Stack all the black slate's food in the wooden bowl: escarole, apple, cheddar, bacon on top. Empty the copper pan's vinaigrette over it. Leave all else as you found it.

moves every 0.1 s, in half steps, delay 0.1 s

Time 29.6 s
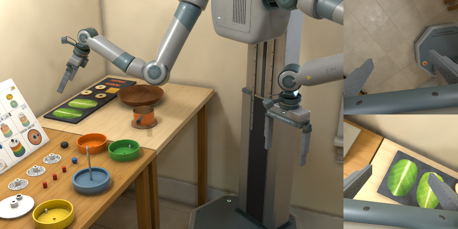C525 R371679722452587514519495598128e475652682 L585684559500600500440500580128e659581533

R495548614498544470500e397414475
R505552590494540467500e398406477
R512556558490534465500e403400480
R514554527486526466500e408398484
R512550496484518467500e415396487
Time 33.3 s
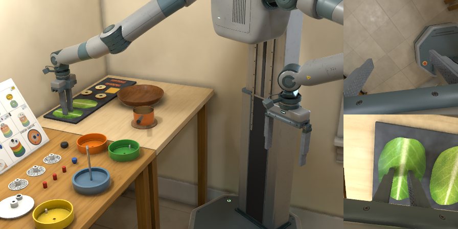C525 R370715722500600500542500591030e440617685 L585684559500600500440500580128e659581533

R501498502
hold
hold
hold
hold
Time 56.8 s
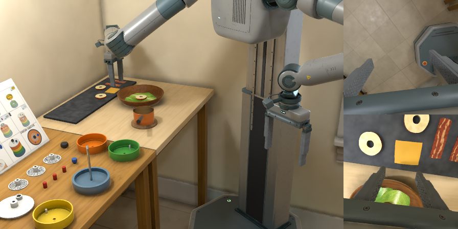C525 R417703787501600500542500591069e440625710 L585684559500600500440500580128e659581533

R392498572
R409498559
R430498547
R459498529
R479498515
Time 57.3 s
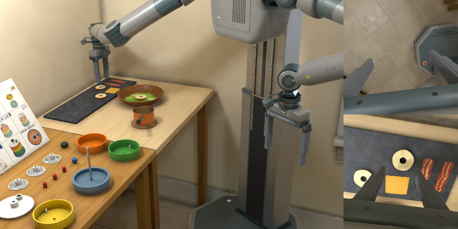C525 R398703800501600500542500591069e437620727 L585684559500600500440500580128e659581533

hold
hold
hold
hold
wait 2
R502498499
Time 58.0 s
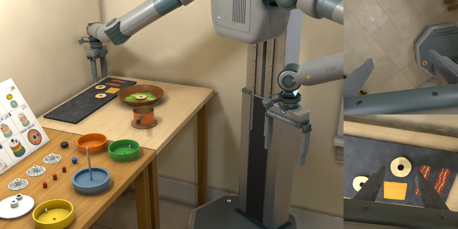C525 R397703801500600500542500591069e437620728 L585684559500600500440500580128e658581533

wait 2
R503520500
R503540500
R504556502
R504556502
R503548500
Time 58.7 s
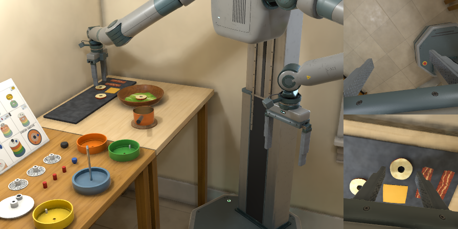C525 R397710801500600500542500591069e439623730 L585684559500600500440500580128e658581533

R503536500
R503522500
hold
hold
R501500502500500500497
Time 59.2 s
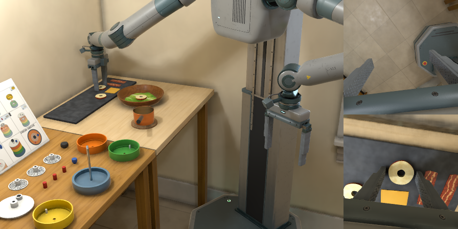C525 R397715801500600500542500591069e440625732 L585684559500600500440500580128e658581533

R501498502500500500496
hold
hold
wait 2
R502498499500500500497
hold
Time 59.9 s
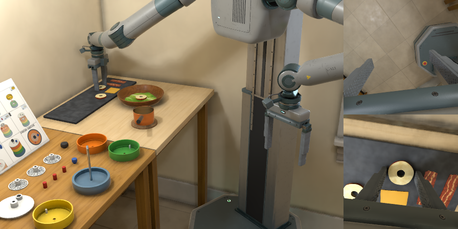C525 R397715801500600500542500591061e440625732 L585684559500600500440500580128e658581533

R502498499500500500497
hold
R501498502500500500497
hold
R501498502500500500497
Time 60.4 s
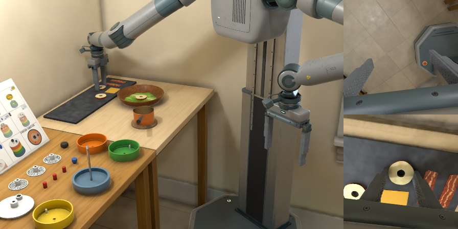C525 R397715801500600500542500591056e440625732 L585684559500600500440500580128e658581533

hold
hold
hold
R506474498
R514452492e483482463
R539434475
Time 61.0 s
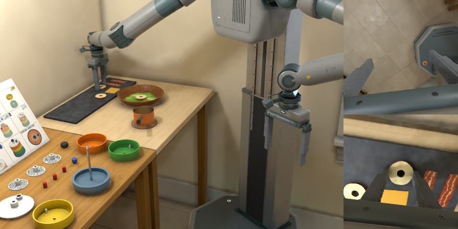C525 R397713801500600500542500591054e440624730 L585684559500600500440500580128e658581533

R565432457
R592446443500500500500
R608464431
R616482425e519520388
R619492423e525522394
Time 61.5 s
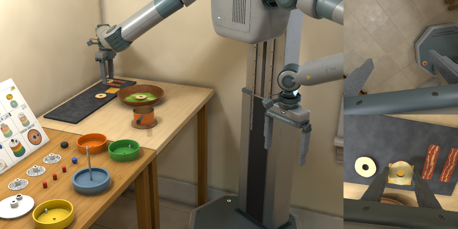C525 R413703790499600500542500591054e439625710 L585684559500600500440500580128e658581533

R621498425e531522398
R622500423e535522404
R622500423
R621500422
R621506425
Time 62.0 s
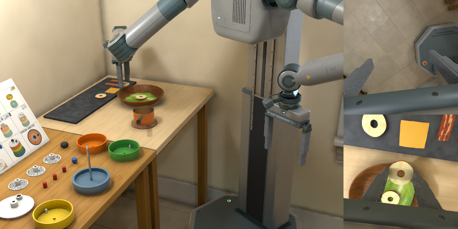C525 R436703775499600500542500591054e446629691 L585684559500600500440500580128e658581533

R616512428
R594532443
R567548460
R538556478
R517550490e519514492
